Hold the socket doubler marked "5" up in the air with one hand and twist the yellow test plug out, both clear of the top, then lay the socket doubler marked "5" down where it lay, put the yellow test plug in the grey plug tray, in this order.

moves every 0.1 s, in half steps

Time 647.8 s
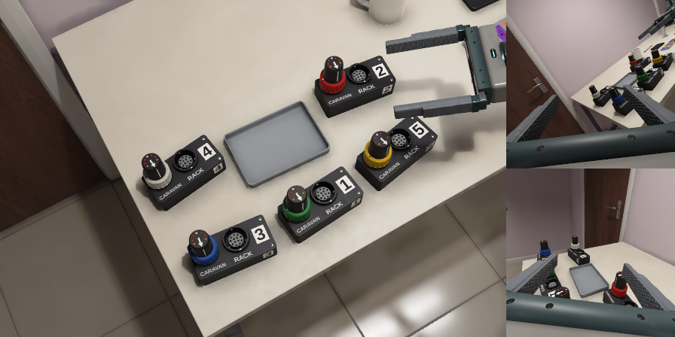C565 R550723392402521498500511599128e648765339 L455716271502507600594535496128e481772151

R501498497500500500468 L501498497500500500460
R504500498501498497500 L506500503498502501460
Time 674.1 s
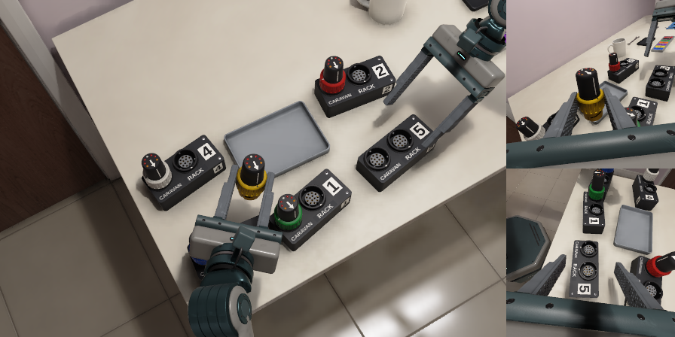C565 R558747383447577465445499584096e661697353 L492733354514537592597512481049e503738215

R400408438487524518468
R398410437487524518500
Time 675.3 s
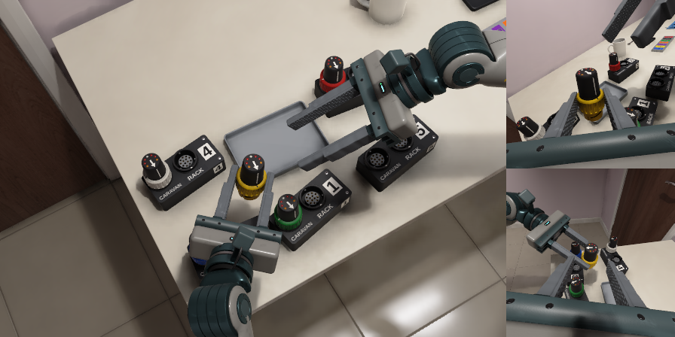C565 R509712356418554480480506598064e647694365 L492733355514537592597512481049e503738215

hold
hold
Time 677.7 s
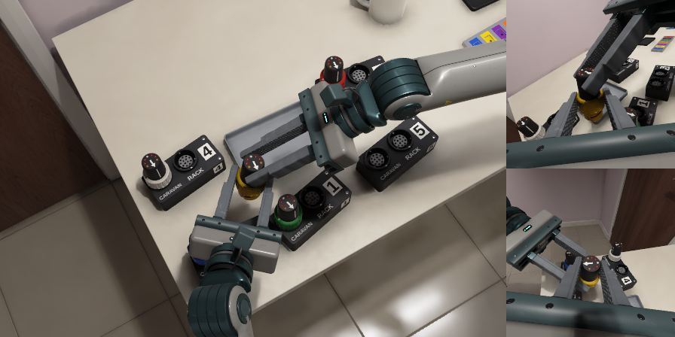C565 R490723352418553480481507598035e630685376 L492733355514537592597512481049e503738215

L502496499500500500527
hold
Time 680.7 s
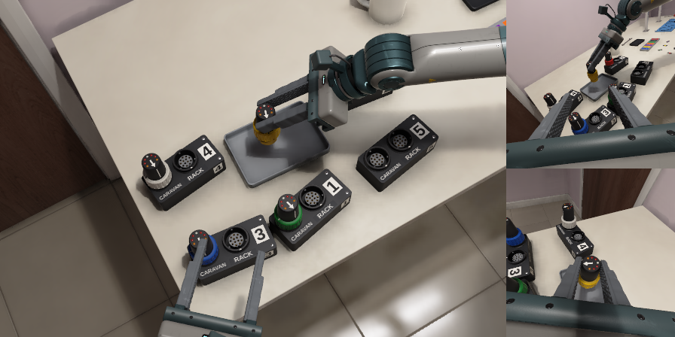C565 R495742386425565504505500600035e630686376 L486720318514537592597512481076e494743188

R501504497
R501512497
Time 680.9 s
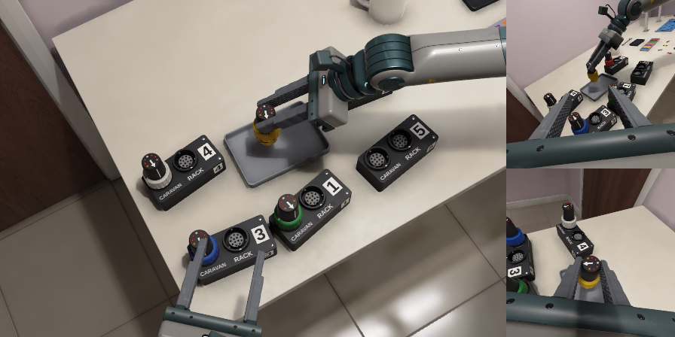C565 R495742386425566504505500600035e630686376 L486720318514537592597512481076e494743188

R501528497
R503544496
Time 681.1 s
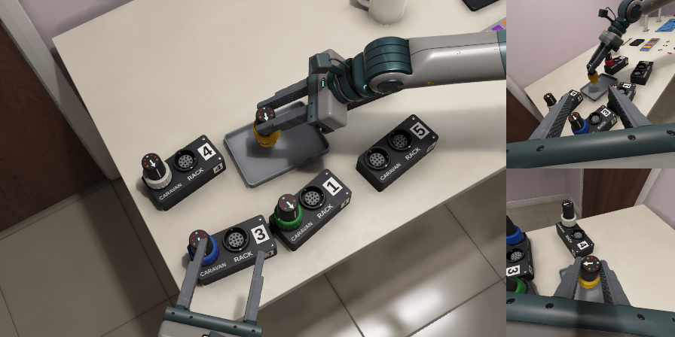C565 R495744386424565504505500600035e630688375 L486720318514537592597512481076e494743188

R503556496
R504558498503502501500
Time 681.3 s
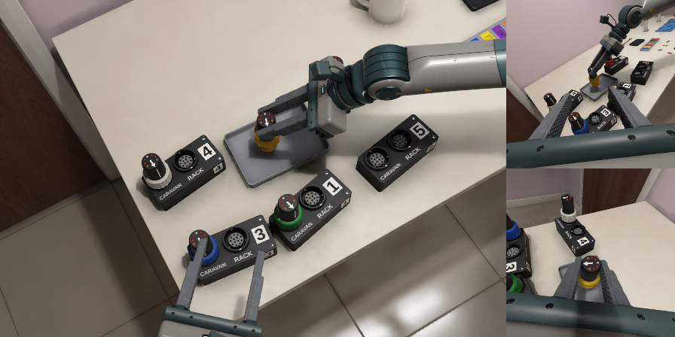C565 R495749386424565504505500600035e629691374 L486720318514537592597512481076e494743188

R503550496
R503534496
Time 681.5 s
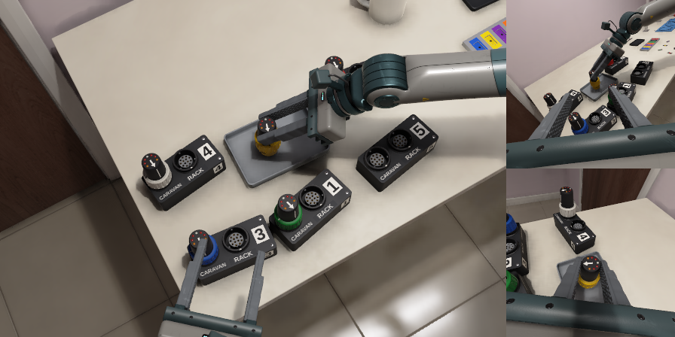C565 R495754386424565504506500600035e629695373 L486720318514537592597512481076e494743188

R501520497
R501510497
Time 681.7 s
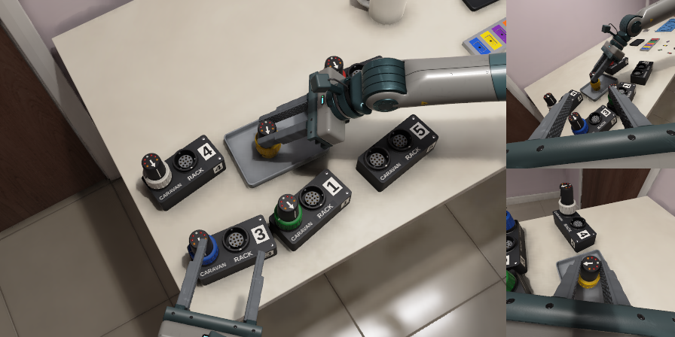C565 R495756386424565505506499600035e629697372 L486720318514537592597512481076e494743188

hold
hold
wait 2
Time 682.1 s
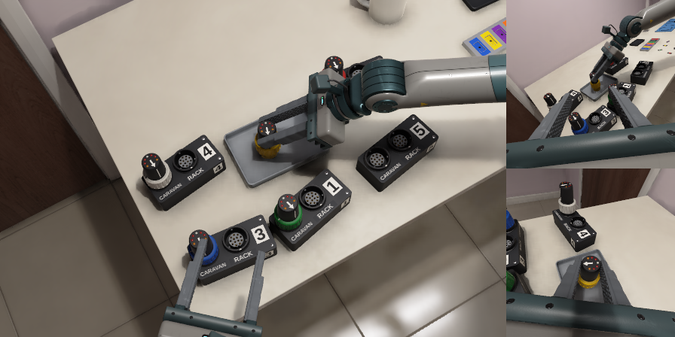C565 R495757386424565505506499600035e629698372 L486720318514537592597512481076e494743188

hold
R502500499
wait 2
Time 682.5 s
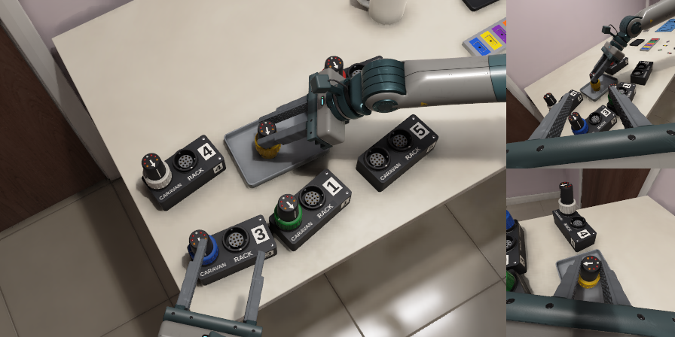C565 R495757386424565505506500600035e629698372 L486720318514537592597512481076e494743188

R502500499500500500529
hold
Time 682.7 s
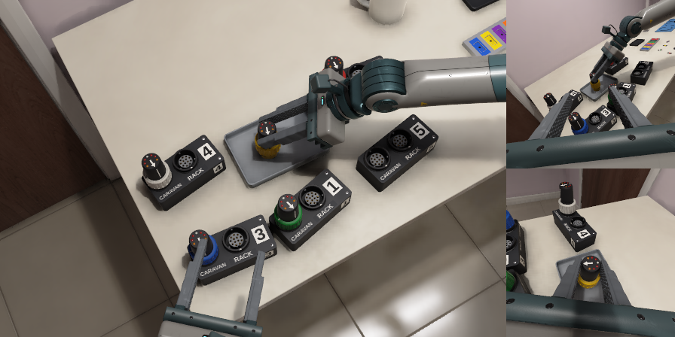C565 R495757386424565505506500600050e629698372 L486720318514537592597512481076e494743188

hold
hold
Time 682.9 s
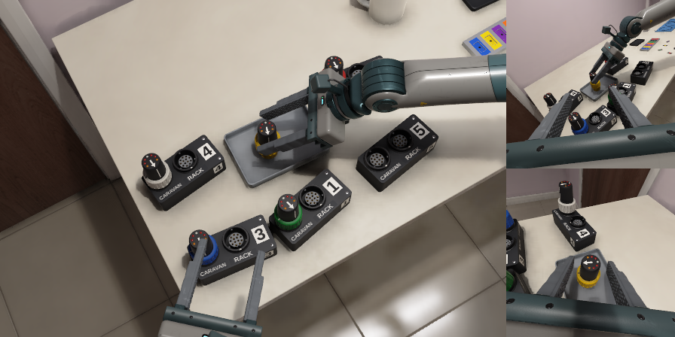C565 R495757386424565504506500600064e629698372 L486720318514537592597512481076e494743188

R503494496
R512488496
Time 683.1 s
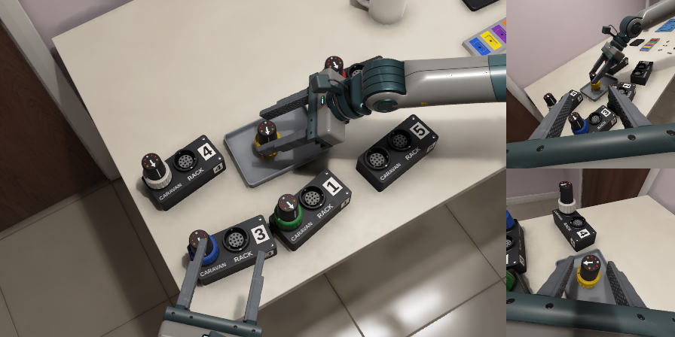C565 R495757386424565505506500600064e629698372 L486720318514537592597512481076e494743188

R521478498
R539464497
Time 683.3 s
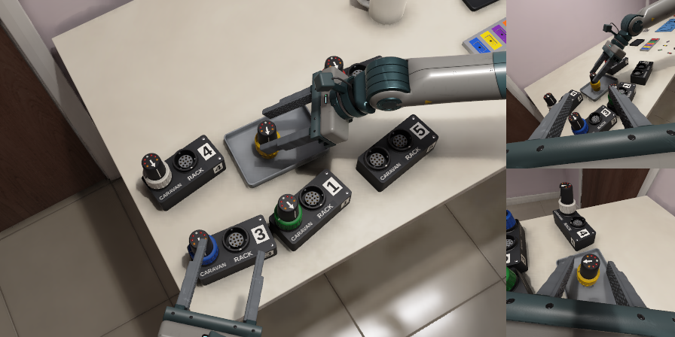C565 R497755386424565505506500600064e630696372 L486720318514537592597512481076e494743188

R553448494e547450499
R563432491e563476482
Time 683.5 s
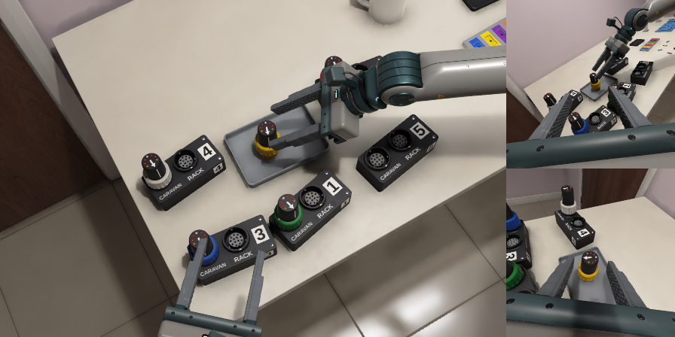C565 R502751386424565505506500600064e634691372 L486720318514537592597512481076e494743188

R572416490e572500465
R576406493e574506460
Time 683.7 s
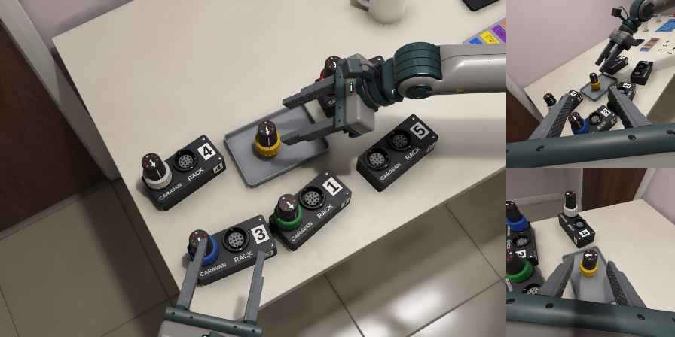C565 R506746385424565505506500600064e641691370 L486720318514537592597512481076e494743188

R577400495
R568410495
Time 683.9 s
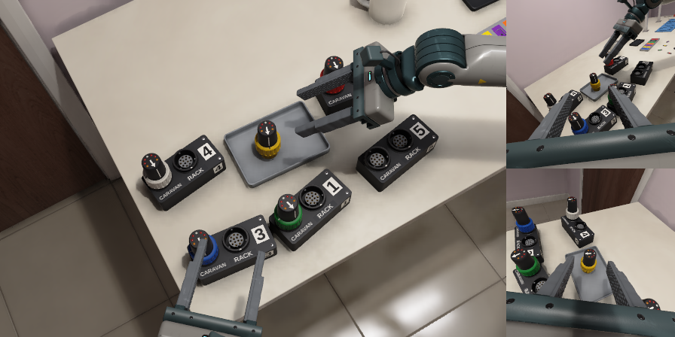C565 R512738385424565505506500600064e647691366 L486720318514537592597512481076e494743188

R552430495
R534454495
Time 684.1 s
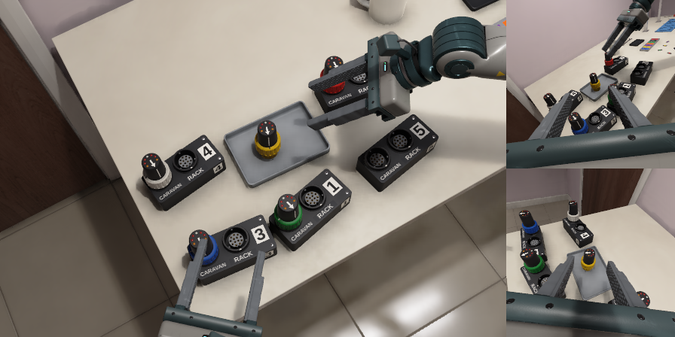C565 R518730385424565505506500600064e651692363 L486720318514537592597512481076e494743188

hold
hold
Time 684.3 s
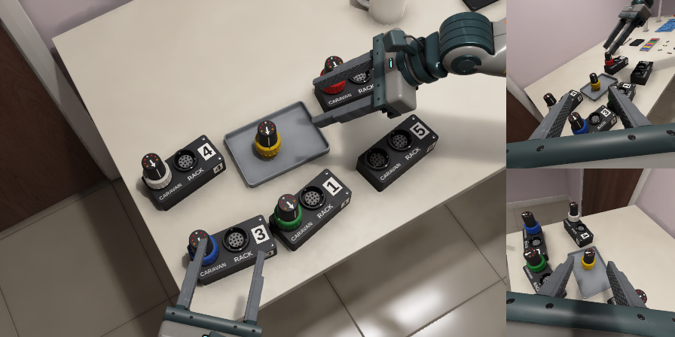C565 R519728385424565505506500600064e653692362 L486720318514537592597512481076e494743188

hold
R503496496
hold
